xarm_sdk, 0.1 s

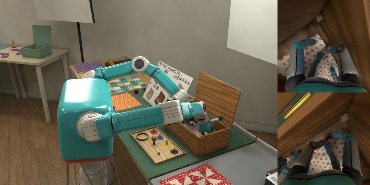R 656 -115 39, 46 14 -88, -78 -42 -47, 0, tips 0 -3 123, 37 0 124, 0 10 122, -77 0 120. L 616 33 38, 45 14 -88, 78 42 46, 8, tips 0 13 121, 37 0 123, 0 -9 120, -75 0 122. Base. Camera 92 -1221 825, 15 90 -40, 98 -18 -3
right.set_servo_cartesian([655.9, -114.6, 38.6, -151.8, -4.9, -64.5])
right.set_gripper_position(0)
right.move_thumb(0.0, -3.2, 123.2)
right.move_index(37.1, 0.0, 123.5)
right.move_middle(0.0, 9.7, 122.3)
right.move_ring(-77.4, 0.0, 120.4)
left.set_servo_cartesian([615.6, 33.0, 38.3, 152.5, 4.8, 115.9])
left.set_gripper_position(55)
left.move_thumb(0.0, 12.8, 121.3)
left.move_index(36.5, 0.0, 123.4)
left.move_middle(0.0, -8.8, 120.3)
left.move_ring(-75.4, 0.0, 122.0)
base.move(0.0, 0.0, 0.0)

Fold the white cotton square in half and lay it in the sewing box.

right.set_servo_cartesian([655.9, -114.6, 38.7, -151.8, -4.9, -64.5])
right.move_thumb(0.0, 3.5, 118.9)
right.move_index(37.1, 0.0, 123.6)
right.move_middle(0.0, 1.1, 118.1)
right.move_ring(-77.4, 0.0, 120.3)
left.set_servo_cartesian([615.6, 32.9, 38.4, 152.5, 4.8, 115.9])
left.set_gripper_position(140)
left.move_thumb(0.0, 21.2, 123.0)
left.move_index(36.6, 0.0, 123.5)
left.move_middle(0.0, -13.8, 121.2)
left.move_ring(-75.1, 0.0, 122.1)
base.move(0.1, 0.0, 0.0)
